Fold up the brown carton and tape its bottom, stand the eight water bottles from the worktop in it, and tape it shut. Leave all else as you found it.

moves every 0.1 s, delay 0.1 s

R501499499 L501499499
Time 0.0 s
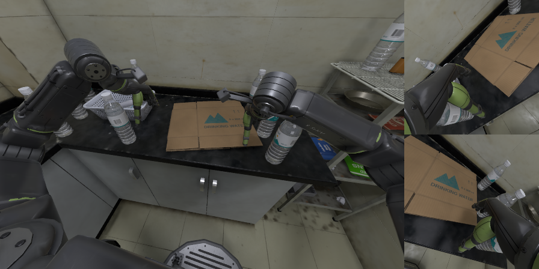C543 R540579342500600500527500596096t515488623i521606624m504606625r487607622l472604602e599556286 L450570355499600499473499404096t515512623i521394624m504394625r487393622l472396602e388563301 E515543

R501498499 L501497499
R501494499e500495500 L501493499e500495500
R500488499e500489500 L501488499e499489499
R500483499e500484500 L501483498e499484499
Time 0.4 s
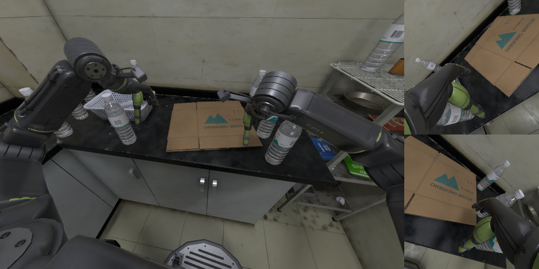C543 R541579342500600500527500596096t515488623i521606624m504606625r487607622l472604602e599556286 L450570355500600499473499404096t515512623i521394624m504394625r487393622l472396602e389563301 E515543

R500480499e500481500 L500480498e499480499
R501475499e500478500 L500475499e501478501
R501471498e499475501 L501471499e502477503
R501476498e499478501 L501475499e502480502
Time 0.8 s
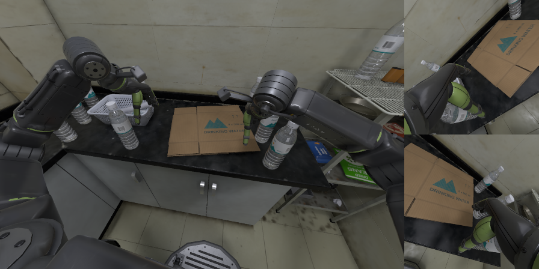C543 R541578342500600500527500596096t515488623i521606624m504606625r487607622l472604602e599555286 L450568355499600499473499404096t515512623i521394624m504394625r487393622l472396602e389562302 E515543

R500479499e500480500 L501479499e500481500
R500478499e500479500 L501478499e500479500
R501478499e500479500 L500478498e499479499
R501480498e500481500 L500480498e499480499
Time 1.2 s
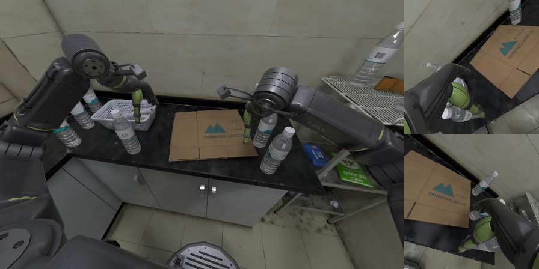C543 R540578342500600500527500596096t515488623i521606624m504606625r487607622l472604602e599555286 L450568355499600499473499404096t515512623i521394624m504394625r487393622l472396602e389562302 E515543

R501481498e500482500 L501481499e500482500
R500481499e500482500 L501480499e501483501
R501480499e500481500 L501480499e500482500
R501481499e500482500 L501480499e500481500
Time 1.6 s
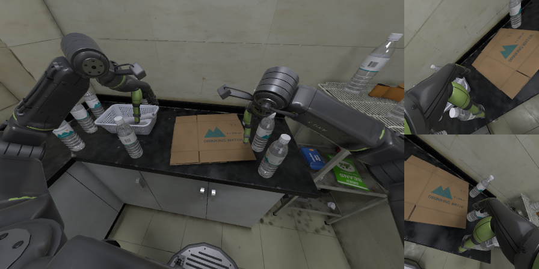C543 R540577342500600500527500596096t515488623i521606624m504606625r487607622l472604602e599555286 L450568355500600499473499404096t515512623i521394624m504394625r487393622l472396602e389562302 E515543

R501481498e500482500 L501480498e500481499
R500478498e499480500 L501478498e500480500
R500477499e499479500 L500477499e500479500
R501477499e500478500 L500477499e500478500
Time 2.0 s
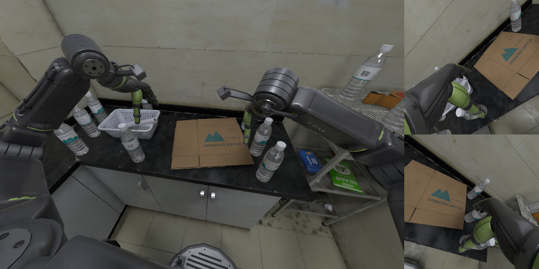C543 R540578341500600500527500596096t515488623i521606624m504606625r487607622l472604602e598555286 L450568355499600499473499404096t515512623i521394624m504394625r487393622l472396602e389562302 E515543

R501479499e500479500 L501479498e500479500
R501481499e500481500 L501480498e500481500
R501480498e500482500 L501480498e500482500
R501479498e500480500 L501478499e501481500
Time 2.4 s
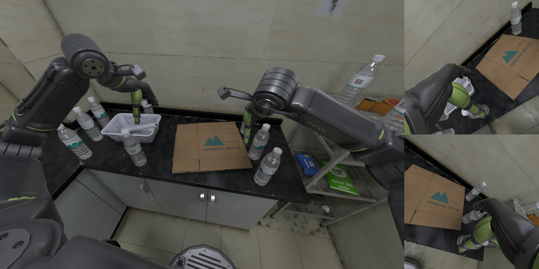C543 R540578341500600500527500596096t515488623i521606624m504606625r487607622l472604602e599555286 L450568355499600499473499404096t515512623i521394624m504394625r487393622l472396602e389562302 E515543

R501480498e500480500 L501479499e500480500
R501483499e500483500 L501483499e499481498
R500488499e500487500 L501488498e498485497
R500493499 L501493498e498493498
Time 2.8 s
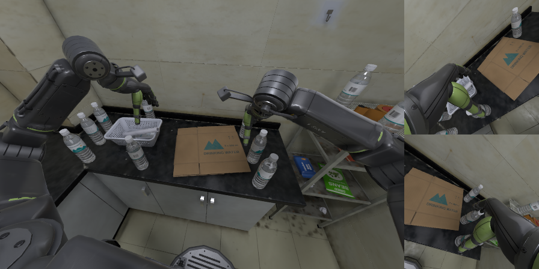C543 R540580341500600500527500596096t515488623i521606624m504606625r487607622l472604602e599557286 L450570355499600499473499404096t515512623i521394624m504394625r487393622l472396602e388563301 E515543

hold
hold
R501496498
hold
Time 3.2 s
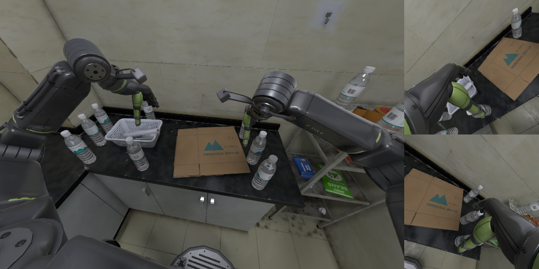C543 R540579341500600500527500596096t515488623i521606624m504606625r487607622l472604602e599556286 L450570355500600499473499404096t515512623i521394624m504394625r487393622l472396602e388563301 E515543

hold
E508498
E531492
E559486
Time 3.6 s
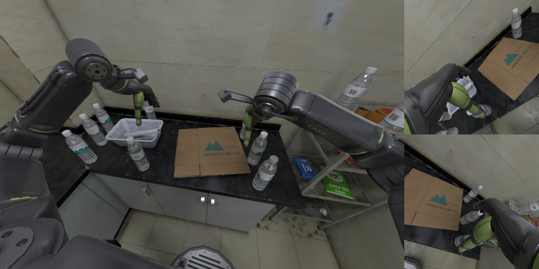C542 R544579340500600500531500595096t515488623i521606624m504606625r487607622l472604602e601557282 L455570357499600499470499405096t515512623i521394624m504394625r487393622l472396602e391563305 E517543

E577481
E572482
E548488
hold
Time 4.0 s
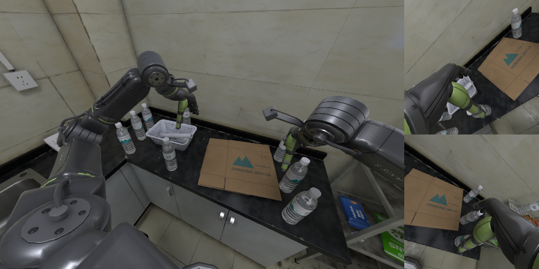C538 R574581321500600500557500582096t515488623i521606624m504606625r487607622l472604602e611558250 L493571363499600499444499417096t515512623i521394624m504394625r487393622l472396602e417564332 E534538

hold
hold
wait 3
E498500
E484499
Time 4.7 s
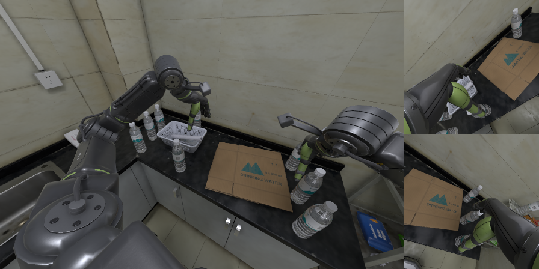C538 R577581319500600500559500580096t515488623i521606624m504606625r487607622l472604602e612558246 L497571364499600499441499419096t515512623i521394624m504394625r487393622l472396602e420564335 E536538

E458498
E426496
E395494
E370492
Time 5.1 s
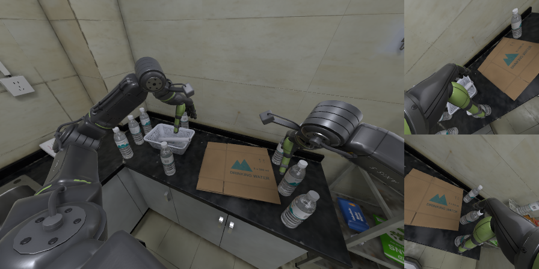C537 R557581332500600500542500591096t515488623i521606624m504606625r487607622l472604602e606558268 L470571360499600499458499409096t515512623i521394624m504394625r487393622l472396602e401565317 E525537

E352491
E343490
E344490
R501499499 E355491
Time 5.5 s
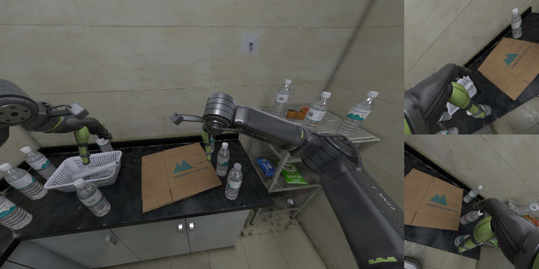C535 R486582346500600500481500598096t515488623i521606624m504606625r487607622l472604602e563559323 L399572318500600499520499402096t515512623i521394624m504394625r487393622l472396602e369565241 E488535

E376492
E404494
E437496
hold
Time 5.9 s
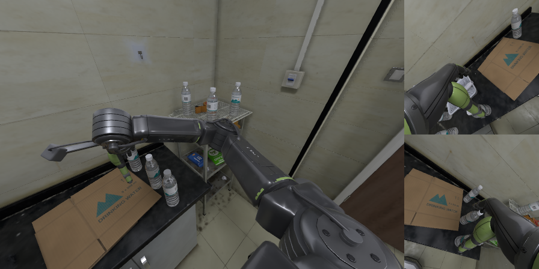C533 R429583324500600500434500575096t515488623i521606624m504606625r487607622l472604602e508560342 L369573255500600499566499425096t515512623i521394624m504394625r487393622l472396602e380566174 E458533

hold
hold
hold
hold
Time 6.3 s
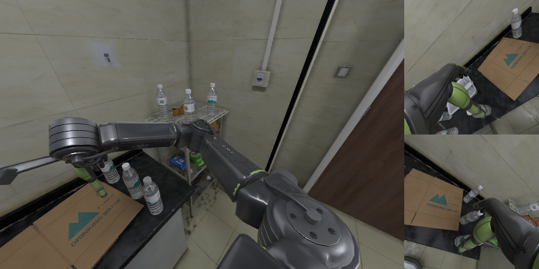C533 R422583318500600500429500570096t515488623i521606624m504606625r487607622l472604602e499560343 L367573245501600499572499430096t515512623i521394624m504394625r487393622l472396602e385566165 E454533

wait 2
Lt507496501i500497499m500499500
Lt537473501i501491496m500491499r500496499
Lt557443487i503475486m500478495r498487495l497496497
Lt548419466i505470479m500462483r496472485l494491493
Lt508415454i504473478m500466480r496470480l490484486
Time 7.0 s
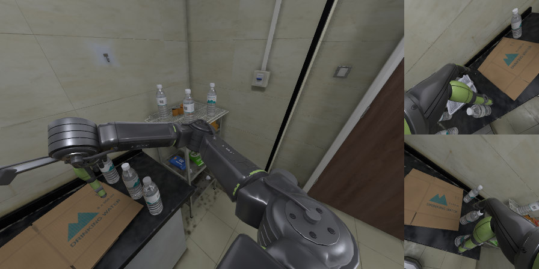C533 R422583318500600500429500570096t515488623i521606624m504606625r487607622l472604602e499560343 L367573245501600499572499430080t566472618i523378616m504376622r486383618l470394601e385566165 E454533

Lt484442465i503485485m500480484l491484485
Lm500492492r499491491l494490489
Lt488491496r499496495
Lt494496499l499497497
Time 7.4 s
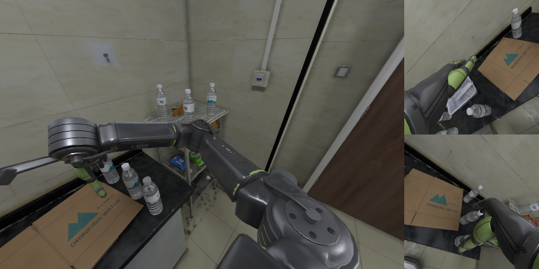C533 R422583318500600500429500570096t515488623i521606624m504606625r487607622l472604602e499560343 L367573245501600499572499430031t561400576i526360601m504348603r483357599l461379588e385566165 E454533

Rt507504501i500503499m500501500 Lt495497500
Rt537527501i501509496m500509499r500504499 Lt497499500
Rt557557487i503525486m500522495r499513495l497504497 Lt499499499l500499498
Rt548581466i505530479m500538483r497528485l494509493 Ll500500499
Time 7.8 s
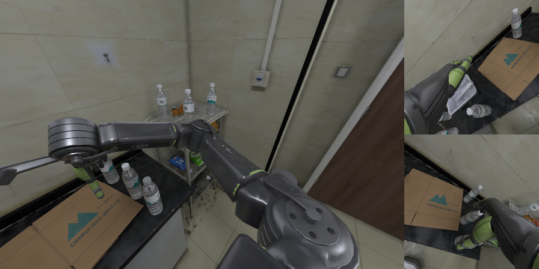C533 R422583318500600500429500570093t541503625i522611622m504613625r487610621l472605602e499560343 L367573245501600499572499430029t555397576i526360601m504347602r482355597l460377585e385566165 E454533

Rt508585454i504527478m500534480r496530480l490516486
Rt485558465m501520484r496520485l491516485
Rt479528484m501508492r498509491l494510489
Rr499504495 Ll500500501
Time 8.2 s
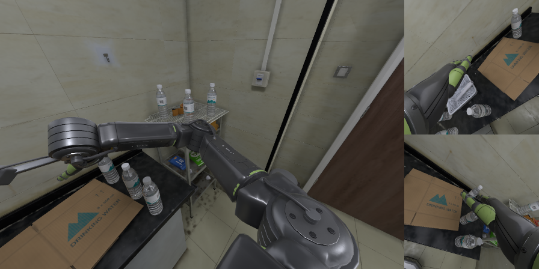C533 R422583318500600500429500570034t566597578i526641601m504651604r483642601l462620589e499560343 L367573245501600499572499430028t556396575i527360601m504347602r482355597l460377584e385566165 E454533

Rt493504499i501503496l499503497
B500500503
B500499510
Rt499501499l500501498 B500498520
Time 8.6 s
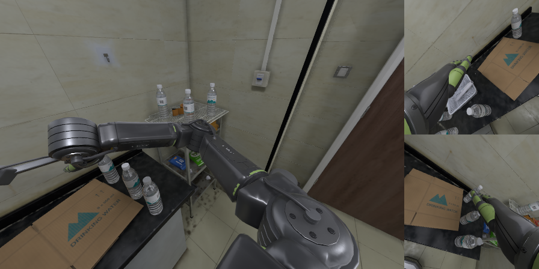C533 R422583318500600500429500570029t556603576i526641600m505653602r482645597l460623586e498560342 L367573245501600499572499430028t556396575i527360601m504347602r482355597l460377585e386566164 E454533

Rl500500499 Ll500500499 B500497530
B500496540
B499495548
B499494556
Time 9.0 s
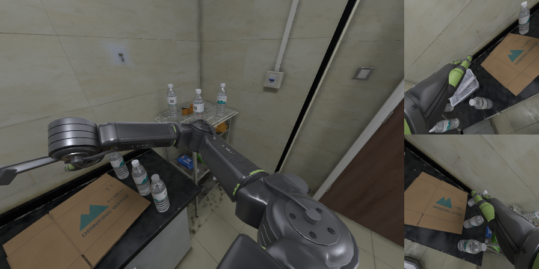C533 R422583318500600500429500570028t556604575i527641600m505653602r482645597l460623585e497560342 L367573245501600499572499430028t556396575i527360601m504347602r482355597l460377585e387566163 E454533

Rl500500501 B500493563
Ll500500501 B500493569
B500493573
B500492576
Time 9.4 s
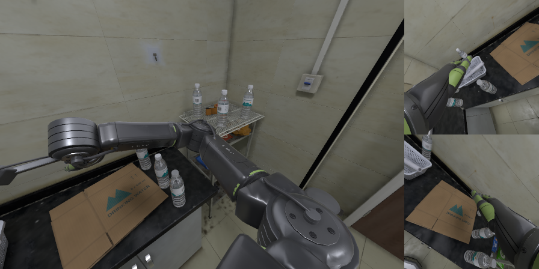C533 R422583318500600500429500570028t556604575i527641600m505653602r482645597l460623585e496560342 L367573245501600499572499430028t556396575i527360601m504347602r482355597l460377585e387566162 E454533

Rl500500499 B500492579
Ll500500499 B499492580
Rl500500499 B499492580
L502498499i500497496l500500499 B500492578
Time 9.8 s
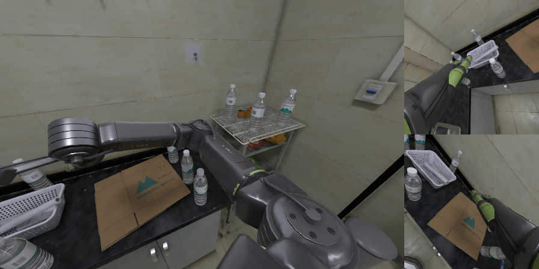C533 R422583318500600500429500570028t556604575i527641600m505653602r482645597l460623585e496560342 L367573245501600499572499430028t556396575i527360601m504347602r482355597l460377585e388566162 E454533

B500492576
B500492572
B500493567
B500494560
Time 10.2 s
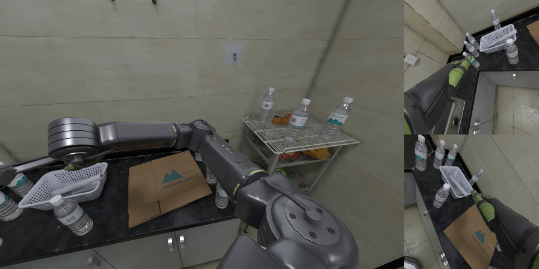C533 R422583318500600500429500570028t556604575i527641600m505653602r482645597l460623585e496560343 L367573245501600499572499430028t556396575i526360601m504347602r482355597l460377585e387566162 E454533

Ll500500501 B500495553
B499496545
B499496536
B500497526
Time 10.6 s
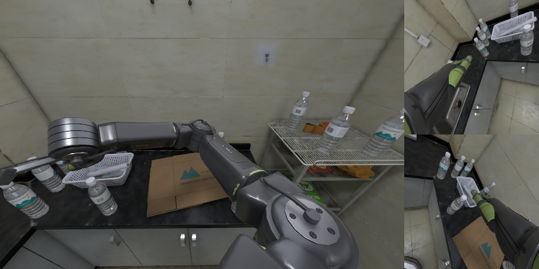C533 R422583318500600500429500570028t556604575i527641600m505653602r482645597l460623585e498560342 L367573245501600499572499430028t556396575i526360601m504347602r482355597l460377585e386566164 E454533

B500498516
hold
hold
hold
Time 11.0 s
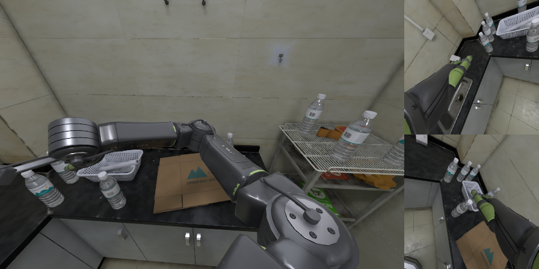C533 R422583318500600500429500570028t556604575i527641600m505653602r482645597l460623585e499560342 L367573245501600499572499430028t556396575i526360601m504347602r482355597l460377586e385566165 E454533

hold
E501502
E506518
E514544
E521567
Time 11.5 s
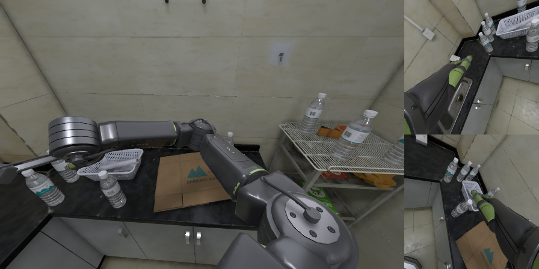C535 R424582319500600500429500571028t556604575i527641600m505653602r482645597l460623585e500559343 L367572247501600499571499430028t556396575i526360601m504347602r482355597l460377586e384565167 E455535

E522571
E517553
hold
hold
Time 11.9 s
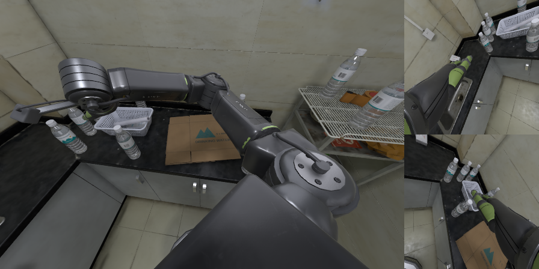C550 R431577328500600500436500577028t556604575i527641600m505653602r482645597l460623585e510554345 L369567261500600499565499424028t556396575i526360601m504347602r482355597l460377586e379560180 E460550

hold
hold
hold
hold
R508498506500501500500e508495503 L508503504500501500500
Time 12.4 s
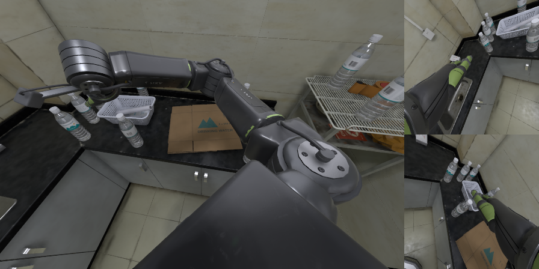C552 R432576329500600500437500577028t556604575i527641600m505653602r482645597l460623585e511554346 L370567263500600499564499423028t556396575i526360601m504347602r482355597l460377586e379560181 E460552

R515496513e518489507 L515509509501503500500
R525495524500502500500e530491510 L525516517501505501500
R533497532500503500500 L533523523501507501500
R537500537500504501500 L538525526501508500500
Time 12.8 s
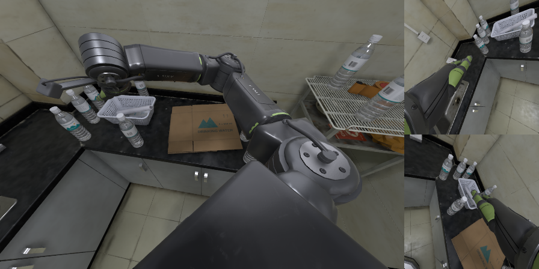C552 R442576339500600500439500579028t556604575i527641600m505653602r482645597l460623585e524551349 L379574270500600500558500419028t556396575i526360601m504347602r482355597l460377586e378563185 E460552

R538504538500504500500 L539528527501508500500
R538508538500505500500 L538529528502508501500
R538512538500505500500 L538530528502508500500
R537516538500504500500 L538529527502508500500
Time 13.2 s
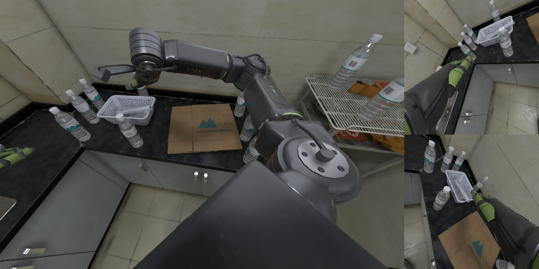C552 R458579355500600500445500583028t556604575i527641600m505653602r482645597l460623585e543554350 L395587282500600502548502412028t556396575i526360601m504347602r482355597l460377586e378572196 E460552

R537518538500504500500 L539530527502508500500
R536520536500504500500 L538530527502508500500
R536522536500504500500 L538529527502509501500
R535524535500504500500 L537529527502509501500
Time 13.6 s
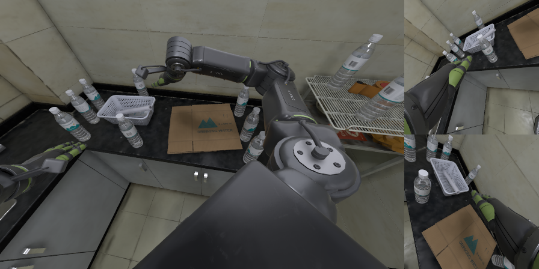C552 R473588371500600500449500586028t556604575i527641600m505653602r482645597l460623585e560557347 L411600294499600505537505407028t556396575i526360601m504347602r482355597l460377586e382582209 E460552

R534525534500504500500 L538530527502508500500
R533527533500504500500 L537530527501508500500
R532529533500504500500 L537530527502508500500e517518527
R532531532501504500500 L537530527502508500500
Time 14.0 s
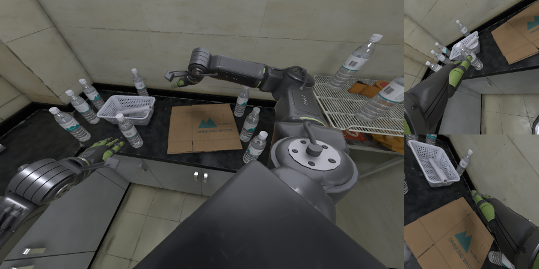C552 R488600386500600499454501589028t556604575i527641600m505653602r482645597l460623585e572560343 L427614306500600507525506403028t556396575i526360601m504347602r482355597l460377586e389591221 E460552

R531531531501504500500 L537530526502508500500
R530532530501503500500 L537529526502508501500
R529533529500503500500 L536529526502508501500
R529534528500504500500 L536529526502508500500
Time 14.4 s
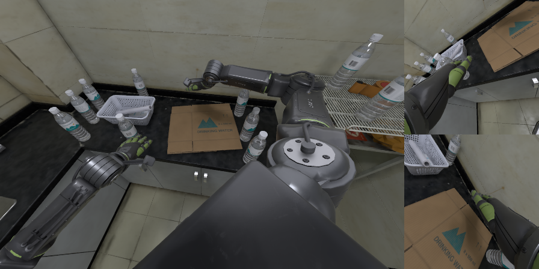C552 R501615400500600499459500591028t556604575i527641600m505653602r482645597l460623585e577562339 L444627318500600508513508401028t556396575i526360601m504347602r482355597l460377586e399599232 E460552

R529535528501504500500 L536529527502508500500e524511522
R528537528501503500500 L537530527502508500500e526509523
R526538527501503500500 L536530527503508500500e528509522
R525539526501503500500 L536529527503508500500
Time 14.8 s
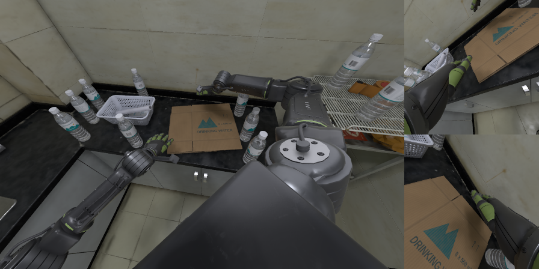C552 R513632413500600500464500593028t556604575i527641600m505653602r482645597l460623585e576566339 L460641330501599511500511401028t556396575i526360601m504347602r482355597l460377586e410603242 E460552

R525539524501503500500 L536529526502508500500
R523538522501503500500 L535528525502508500500e531502523
R520536520500503500500 L532526523502507500500e525493525
R515527514 L523518518502505500500e519492521
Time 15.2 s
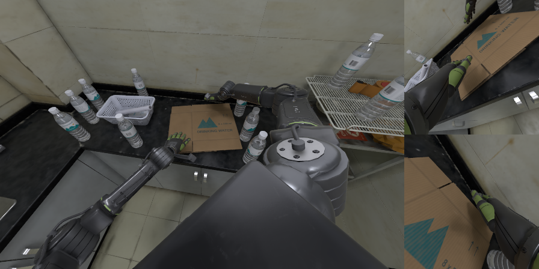C552 R523649423500600499468501595028t556604575i527641600m505653602r482645597l460623585e569573340 L475653341501599513488513402028t556396575i526360601m504347602r482355597l460377586e423604251 E460552

R510517509501501500500 L514511512501503499500
R505507503 L506505504501502499500
hold
R499497498
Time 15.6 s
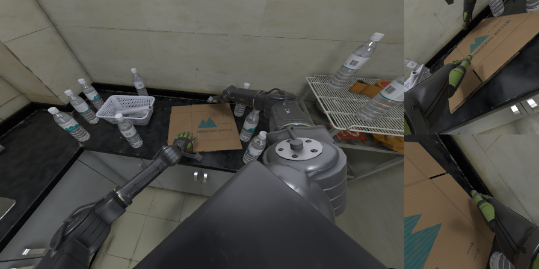C552 R526654426500600500468500595028t556604575i527641600m505653602r482645597l460623585e566576340 L479657345502599513484514402028t556396575i526360601m504347602r482355597l460377586e426603254 E460552

hold
hold
L500499500
R499497498
